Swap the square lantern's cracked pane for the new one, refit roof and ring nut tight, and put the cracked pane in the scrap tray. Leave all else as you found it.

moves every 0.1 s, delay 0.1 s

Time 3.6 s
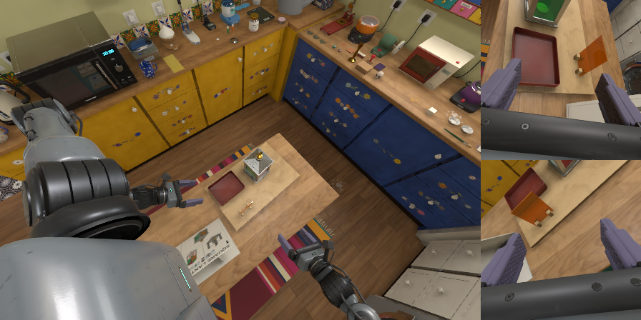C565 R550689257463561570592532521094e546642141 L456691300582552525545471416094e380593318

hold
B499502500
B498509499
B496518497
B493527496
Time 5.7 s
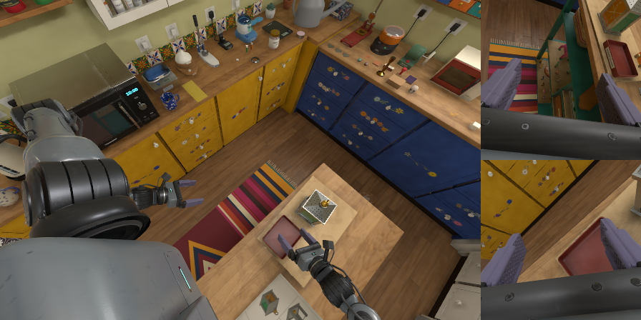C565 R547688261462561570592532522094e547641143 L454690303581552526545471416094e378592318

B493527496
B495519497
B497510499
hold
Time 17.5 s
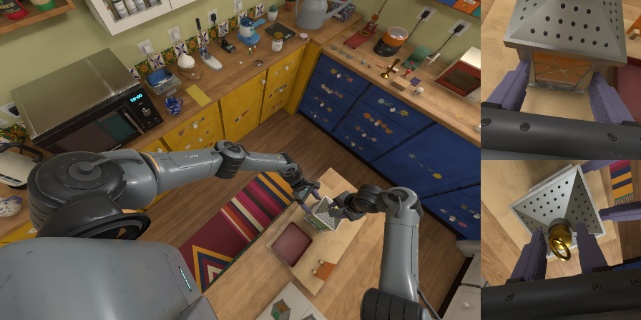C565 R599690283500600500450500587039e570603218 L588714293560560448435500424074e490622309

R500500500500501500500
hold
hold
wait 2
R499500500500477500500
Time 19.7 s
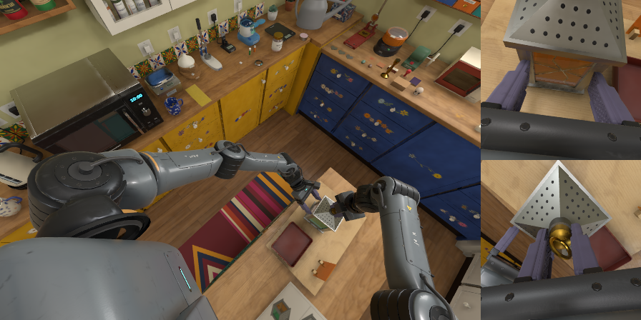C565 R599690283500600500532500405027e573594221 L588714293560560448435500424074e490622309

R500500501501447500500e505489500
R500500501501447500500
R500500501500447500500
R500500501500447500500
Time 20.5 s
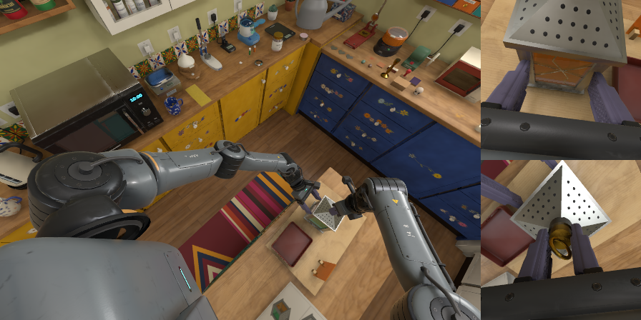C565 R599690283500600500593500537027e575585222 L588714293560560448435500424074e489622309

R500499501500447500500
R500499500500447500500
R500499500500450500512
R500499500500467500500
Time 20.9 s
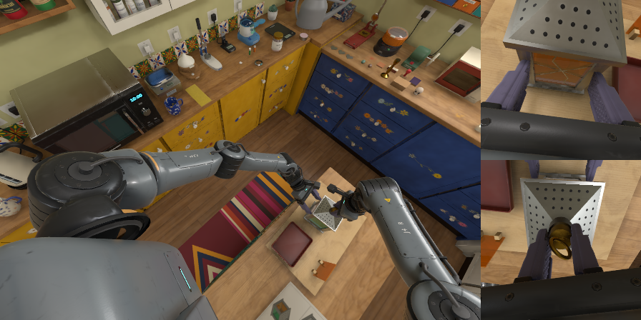C565 R599690283500600500536500593027e575580224 L588714293560560448435500424074e489622309

R500499500500489500500
R500500500500518500500
R500500500500542500500
R500501500500552500500
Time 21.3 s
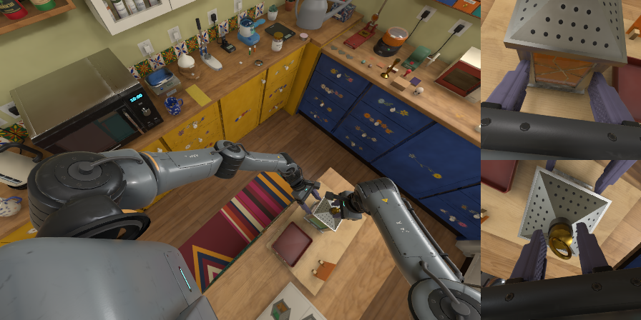C565 R599690283500600500520500598039e575579225 L588714293560560448435500424074e489622309

R501500500500553499500
R500500499500553500500
R500500500500553500500
R500501500500553500500
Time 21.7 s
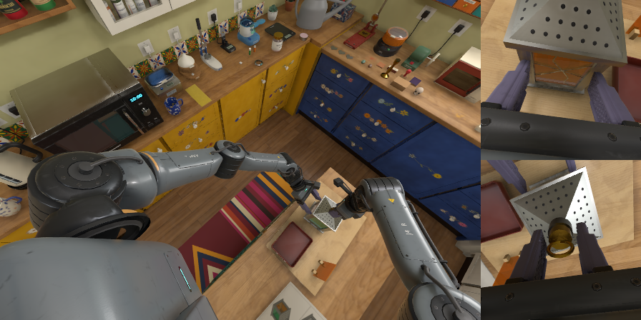C565 R599690283500600500584500554039e575584222 L588714293560560448435500424074e489622309

R499501500500553500500
R501500499500553500500
R500500500500553500500
R500500501500553500500
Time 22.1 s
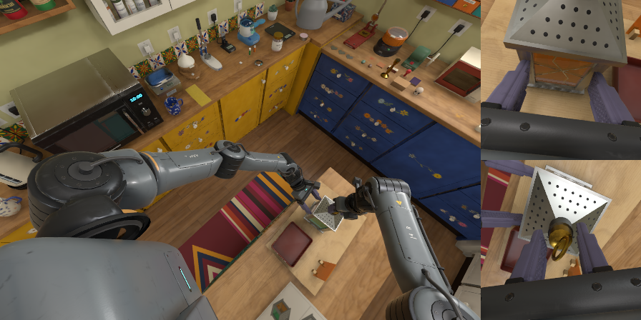C565 R599690283500600500597500475039e575589221 L588714293560560448435500424074e489622309

R499501500499552500500
R500500500499552500500
R500500501500553500500
R500500500500553500500
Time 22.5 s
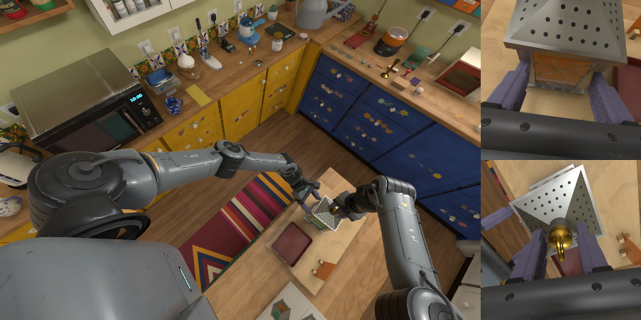C565 R599690283500600500549500413039e573592221 L588714293560560448435500424074e489622309

R500500500500553500500
R500500500500553500500
R500501500500553500500
R500500500500553500500
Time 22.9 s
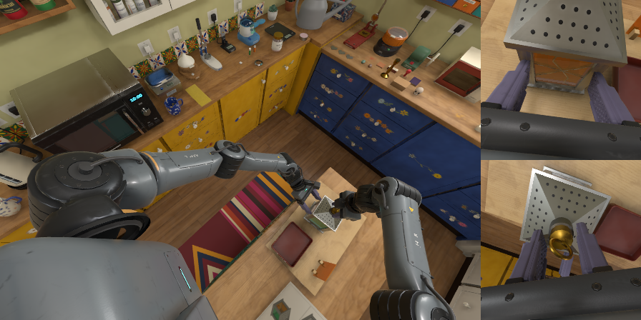C565 R599690283500600500470500405039e573595220 L588714293560560448435500424074e489622309

R499500500500552500500
R500500500499553500500
R500501500499553500500
R500500500500552500500
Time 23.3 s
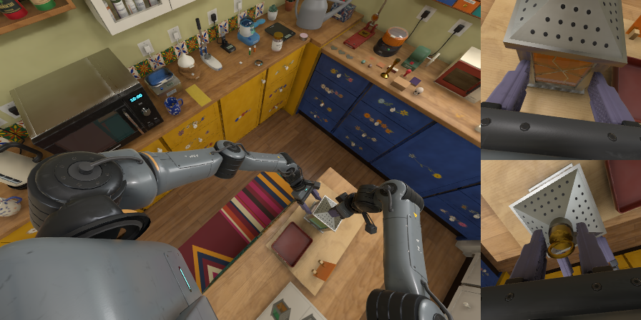C565 R599690283500600500410500457039e572598220 L588714293560560448435500424074e489622309

R500500499500553500500
R500500500500553500500
R500500501500553500500
R500500500500553500500
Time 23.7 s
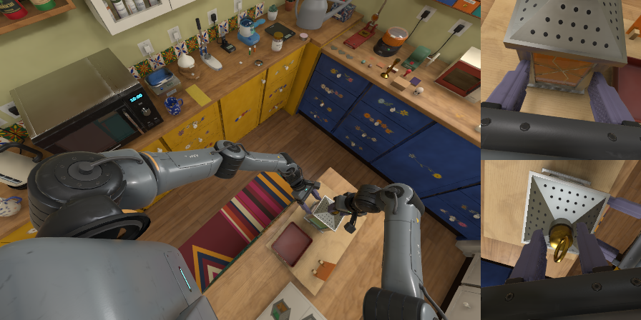C565 R599690283500600500406500535039e571600219 L588714293560560448435500424074e489622309

R500501500500549500461
R500500500500533500500
R500500500500515500500
R500500500500505500500
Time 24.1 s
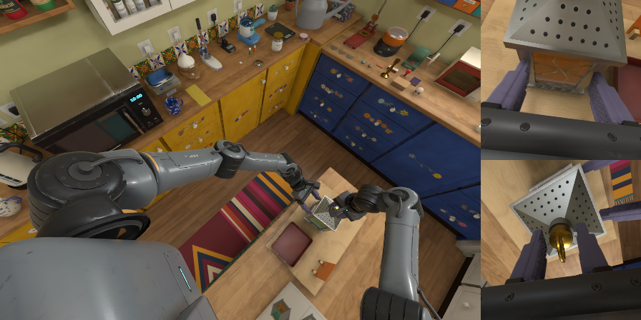C565 R599690283500600500450500587039e570603218 L588714293560560448435500424074e489622309

hold
hold
hold
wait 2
R500500500500477500500
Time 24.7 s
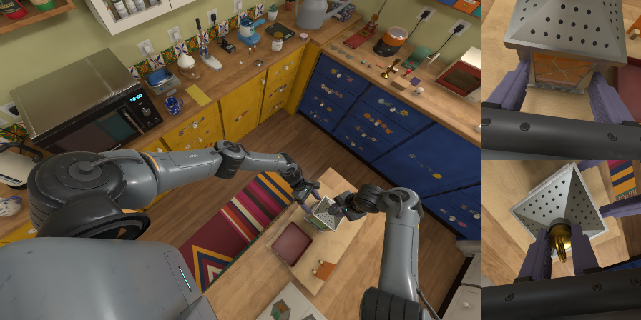C565 R599690283500600500454500589027e570603218 L588714293560560448435500424074e489622309

R500500500500455500500
R500500500500448500500
R500500500500447500500
R500500500500447500500
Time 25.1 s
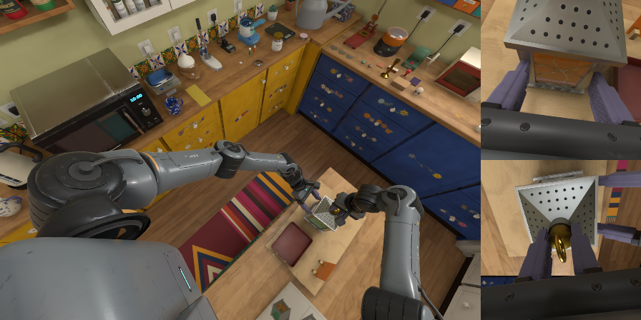C565 R599690283500600500415500553027e571601219 L588714293560560448435500424074e489622309

R500500500500447500500
R500500500500447500500
R500500500500447500500
R500500500500447500500
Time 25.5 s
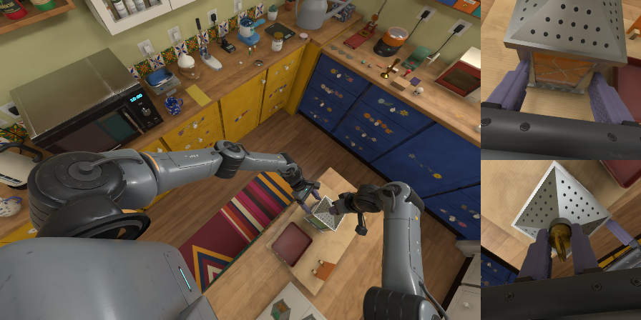C565 R599690283500600500403500474027e571599220 L588714293560560448435500424074e489622309

R500500500500447500500
R500500500500447500500
R500500500500447500500
R500500500500447500500
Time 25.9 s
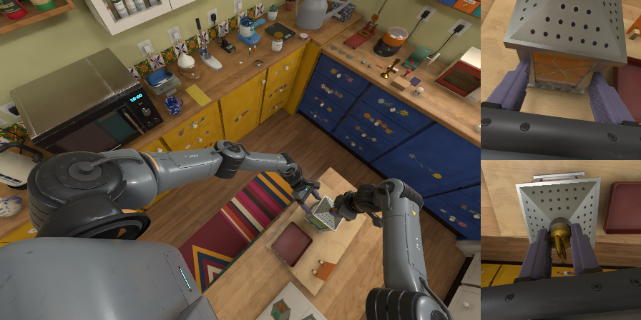C565 R599690283500600500453500412027e572597220 L588714293560560448435500424074e489622309

R500500500500447500500
R500500500500447500500e503491500
R500500500501447500500
R500500500500447500500
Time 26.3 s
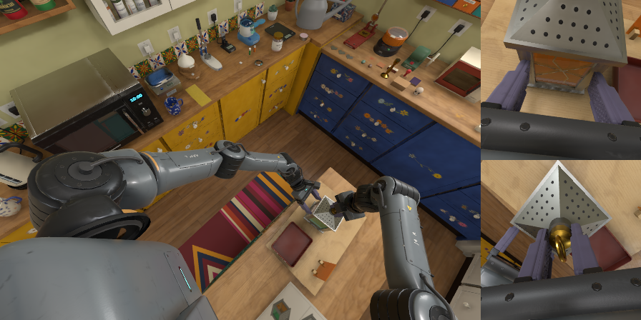C565 R599690283500600500532500405027e573594221 L588714293560560448435500424074e489622309

R500500500500447500500
R500499500500447500500
R500499500500447500500
R500499500500447500500
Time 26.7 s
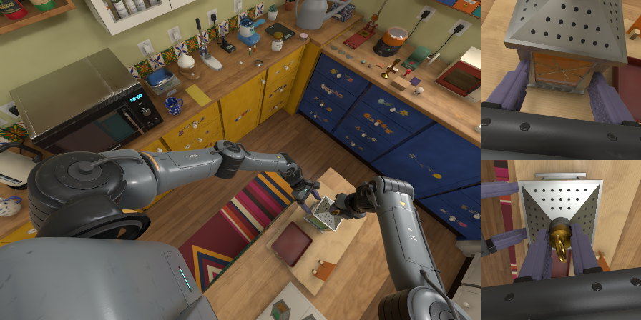C565 R599690283500600500591500458027e574590221 L588714293560560448435500424074e489622309

R500499500500447500500
R500499500500447500500
R500499500500448500500
R500499500500448500500
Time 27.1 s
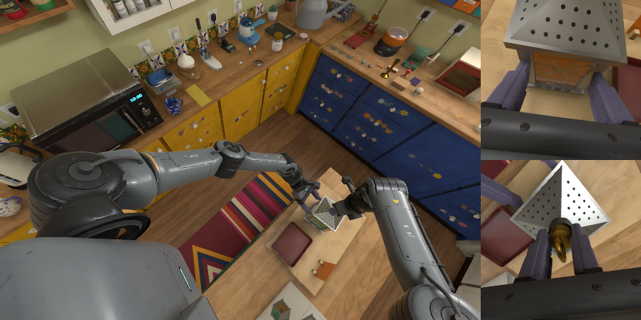C565 R599690283500600500593500538027e575586222 L588714293560560448435500424074e489622309

R500499500500447500500
R500499500500447500500
R500499500500450500512
R500499500500467500500
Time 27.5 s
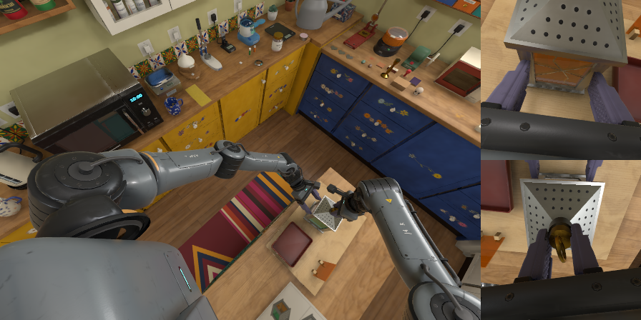C565 R599690283500600500537500593027e575581224 L588714293560560448435500424074e489622309

R500499500500489500500
R500500500500518500500
R501500500500542500500
R500501500500552500500
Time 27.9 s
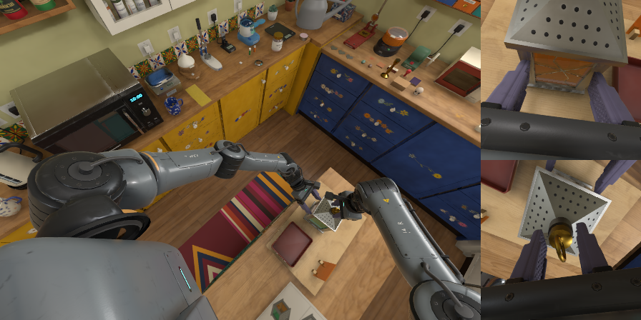C565 R599690283500600500520500598039e575579224 L588714293560560448435500424074e489622309

R500500500500553500500
R500500500500553500500
R501500500500553500500
R500500500500553500500
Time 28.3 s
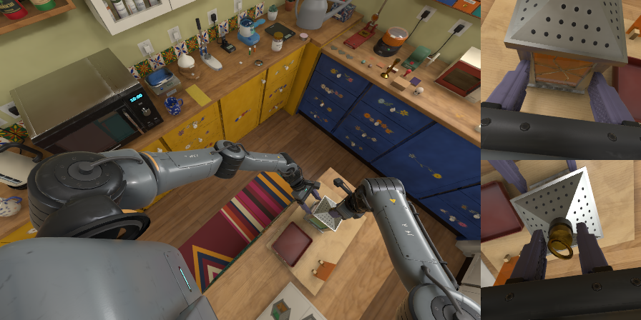C565 R599690283500600500584500554039e575585222 L588714293560560448435500424074e489622309

R500500499500553500500
R500500500500552500500
R500500500500552500500
R499501500499553500500
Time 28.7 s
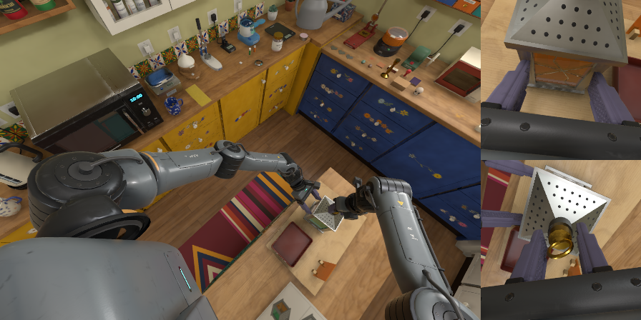C565 R599690283500600500597500476039e575589221 L588714293560560448435500424074e489622309

R500500500500553500500
R499500501500553500500
R501500499500553500500
R500500500500553500500
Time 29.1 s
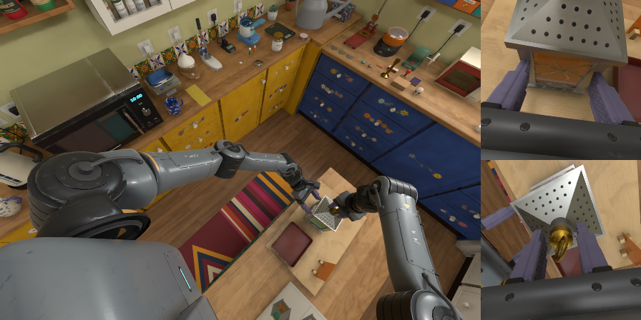C565 R599690283500600500549500413039e574593221 L588714293560560448435500424074e489622309

R501500500500553500500
R500500501500552500500
R500500500500552500500
R500500500500553500500
